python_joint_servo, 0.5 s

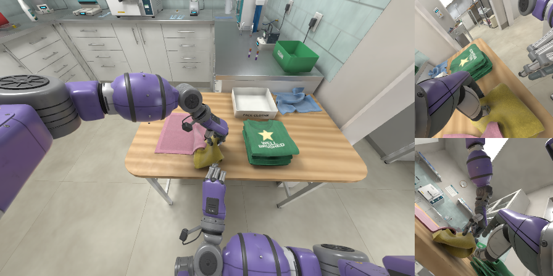R joints 35 23 -86 111 -90 -96 79, 359 -31 873, 87 -26 -42, 46 9 89, 17, tips 15 24 125, 16 70 125, 6 43 75, -10 40 66. L joints 108 25 -102 89 98 -47 -29, 483 -29 869, 0 10 -99, -4 99 10, 0, tips 15 -36 123, 16 -57 124, 7 -45 63, -10 -43 56. Torso joints 434. Base. Head 0 52. Camera 160 0 1310, 62 0 -78, 0 -100 0
right.servo_j([0.613, 0.406, -1.508, 1.932, -1.574, -1.672, 1.386])
right.gripper.move(0.017)
right.move_thumb(0.015, 0.024, 0.125)
right.move_index(0.016, 0.070, 0.125)
right.move_middle(0.006, 0.043, 0.075)
right.move_ring(-0.010, 0.040, 0.066)
left.servo_j([1.881, 0.432, -1.776, 1.556, 1.711, -0.814, -0.511])
left.gripper.move(0.000)
left.move_thumb(0.015, -0.036, 0.123)
left.move_index(0.016, -0.057, 0.124)
left.move_middle(0.007, -0.045, 0.063)
left.move_ring(-0.010, -0.043, 0.056)
torso.move(0.434)
base.move(0.000, 0.000, 0.000)
head.move(-0.002, 0.902)

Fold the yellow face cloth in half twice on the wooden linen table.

right.servo_j([0.613, 0.406, -1.508, 1.933, -1.574, -1.672, 1.385])
right.move_index(0.015, 0.070, 0.125)
right.move_middle(0.006, 0.043, 0.074)
left.servo_j([1.896, 0.526, -1.714, 1.617, 1.811, -0.811, -0.612])
left.move_thumb(0.016, -0.042, 0.121)
left.move_index(0.017, -0.049, 0.121)
left.move_middle(0.007, -0.044, 0.063)
left.move_ring(-0.010, -0.042, 0.056)
